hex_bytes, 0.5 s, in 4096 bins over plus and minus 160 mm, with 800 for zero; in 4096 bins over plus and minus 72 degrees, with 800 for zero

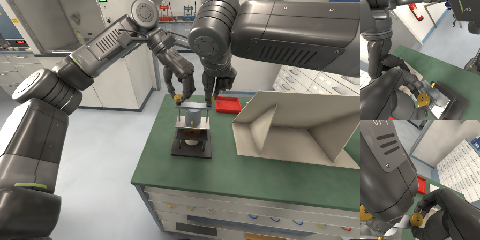R 90 228 364, 0 100 0, 48 0 88, 20, tips 13 28 124, 24 64 125, 6 62 124, -10 43 56, -22 41 51. L -9 227 377, 1 100 1, -86 0 51, 20, tips 15 -27 124, 24 -63 126, 6 -61 126, -10 -42 56, -22 -42 51. Base. Head 18 37. Camera 464, -2 66 75, 100 3 0

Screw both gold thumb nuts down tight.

8078008067FE806765C367C472283F80F86281980085081B8008008008008008008018018017FE80675BC387F88D983281777382780277982A8078017F7800800800800800800800800
